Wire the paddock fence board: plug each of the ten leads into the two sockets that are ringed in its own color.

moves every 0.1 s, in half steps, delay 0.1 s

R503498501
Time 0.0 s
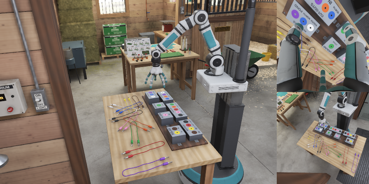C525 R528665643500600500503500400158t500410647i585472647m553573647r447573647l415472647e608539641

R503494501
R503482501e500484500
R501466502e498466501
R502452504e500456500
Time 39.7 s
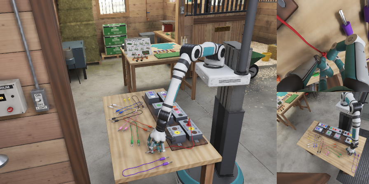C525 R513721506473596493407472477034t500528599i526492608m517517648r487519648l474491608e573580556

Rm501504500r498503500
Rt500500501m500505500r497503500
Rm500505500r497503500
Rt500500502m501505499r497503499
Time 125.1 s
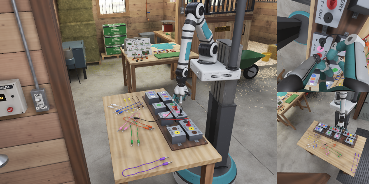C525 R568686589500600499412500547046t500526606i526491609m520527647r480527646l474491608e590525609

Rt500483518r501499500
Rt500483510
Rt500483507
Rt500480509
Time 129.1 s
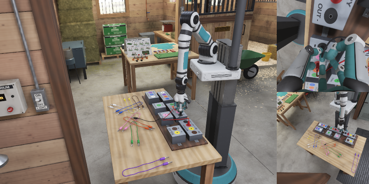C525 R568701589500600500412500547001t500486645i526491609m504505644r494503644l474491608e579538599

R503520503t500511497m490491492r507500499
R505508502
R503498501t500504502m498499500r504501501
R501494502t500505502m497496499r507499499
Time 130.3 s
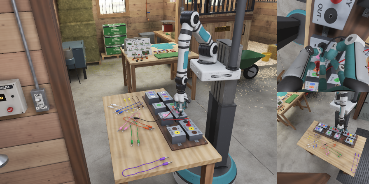C525 R568700589500600500412500547013t500482647i526491609m507510646r492509646l474491608e580537600

Rt500484500m505507500r495508500
Rt500489501m506507500r495507500
Rt500494502m506507500r495507500
Rm506508500r494508500
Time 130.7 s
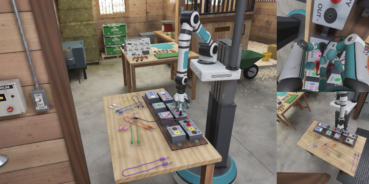C525 R568700589500600500412500547033t500469647i526491609m512517646r488517646l474491608e580537600

Rt500501500m505507500r495507500
hold
hold
R503454503494500507500
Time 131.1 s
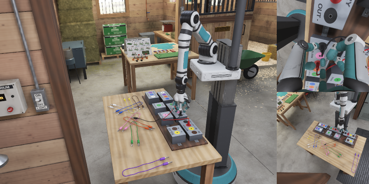C525 R568700589500600500412500547045t500469647i526491609m518525646r483524646l474491608e580537600

R499414503488500512500
R478410510486502517500
R452430514485504520500
R424456516487504521500
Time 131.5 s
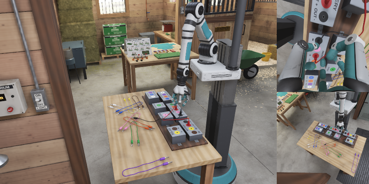C525 R564684590490599492412495548045t500469647i526491609m518525647r482524646l474491608e589525610

R407478516491506519500
R403492518497504519500
R407498521502504519500
R409506522506502519500
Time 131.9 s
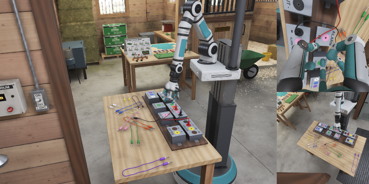C525 R545680592476596487415486551045t500469647i526491609m518525647r482524646l474491608e588523618

R405512522509500520500
R403516518511498519500
R405518517512498519500
R407524516514498518500
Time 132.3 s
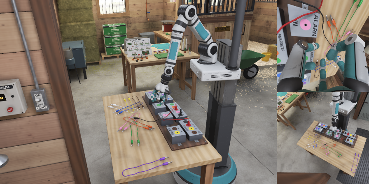C525 R520683597462592494419469549045t500469647i526491609m518525647r482524646l474491608e576530617

R411528515517498514500
R412534514518496512500
R414542513520496511500
R420554513521496508500
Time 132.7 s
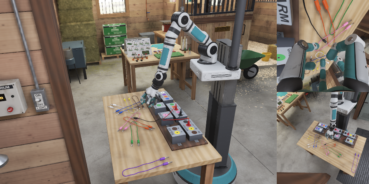C525 R502690600454589503421458544045t500469647i526491609m518525647r482524646l474491608e568539615

R429562511523496503500
R449564509522496499500
R473562503517494499500
R492540501511496500500
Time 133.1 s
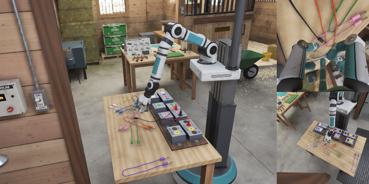C525 R488704602453587517420450534045t500469647i526491609m518525647r482524646l474491608e557555611

hold
R503498501500498500500
hold
hold
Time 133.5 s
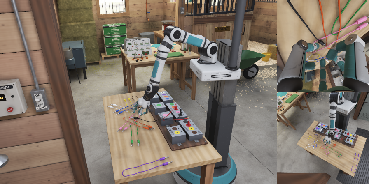C525 R488707602453586519419450531045t500469647i526491609m518525647r482524646l474491608e555560609

Rt500506500m502503500r497504500
Rt500513502
Rt500522494r498503500
Rt500530482
Rt500532475
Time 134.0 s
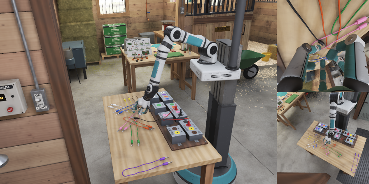C525 R487707602453586518419450531042t500481647i526491609m520527647r480528646l474491608e555560609

Rt500526477
Rt500520481
Rt500516479
Rt500511480
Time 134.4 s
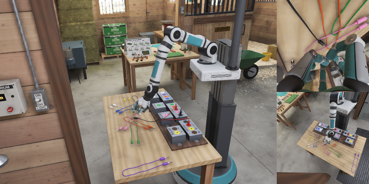C525 R487707602453586518419450531041t500517620i526491609m520528647r480528646l474491608e555560609

hold
hold
R501530502
R501562502
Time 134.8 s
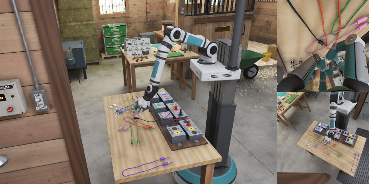C525 R487707602453586518419450531048t500528600i526491609m520528647r480528646l474491608e555560609

R501564502
R503546501498498501500
R503530503
R503520503
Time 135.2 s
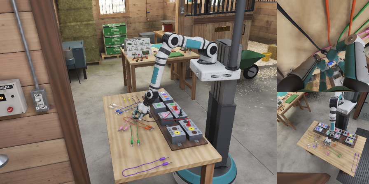C525 R487721602453586518419450530048t500528600i526491609m520528647r480528646l474491608e551572607

hold
R503502501
hold
hold
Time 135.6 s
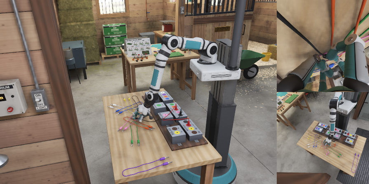C525 R488723602453586518419450530049t500528600i526491609m520528647r480528646l474491608e551574607

Rm497496501r503496501
hold
Rm497496501r503496501
Rm497496501r503495501
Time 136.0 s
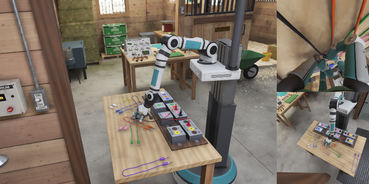C525 R487723602453586518419450530043t500528600i526491609m518525648r482524647l474491608e551574607

Rm497495501r503495501
Rm497495501r503495501
Rm496495500r504495500
Rt500500499m495494498r505494499
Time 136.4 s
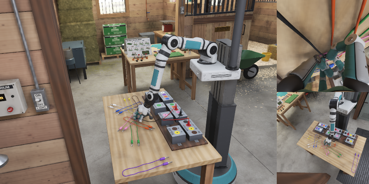C525 R487723602453586518419450530036t500528600i526491609m515520649r485520649l474491608e551574607

Rm495493498r505494498
Rm494493497r507493497
Rt500500501m493494497
Rm491494496r506495497
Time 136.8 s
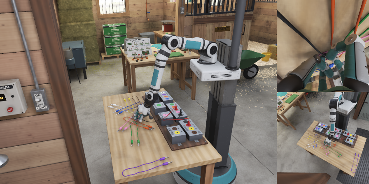C525 R487723602453586518419450530029t500528599i526491609m513515648r487515648l474491608e551573607

Rm489495495
R503498501m487496495
R503494503m486496494
R503488503
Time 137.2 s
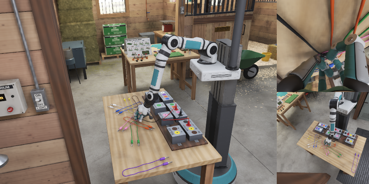C525 R488722602453586518419450530027t500528600i526491609m510513647r485513648l474491608e551573607

R501478502
R501464502498502501500
R502438504489508500500
R502416504478514499500
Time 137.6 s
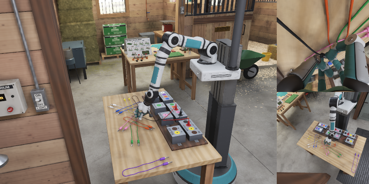C525 R487715602453587516420451534026t500528600i526491609m509512646r484512648l474491608e553566609

R502402504472516497500
R502404506475514498500
R502440504484508498500
R502480504
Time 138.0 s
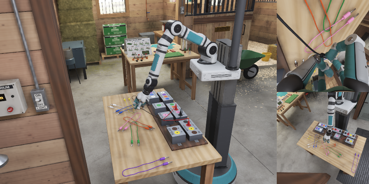C525 R487697602455589506423458549026t500528600i526491609m509511646r484512648l474491608e558551615

hold
hold
hold
R511466500487508499500
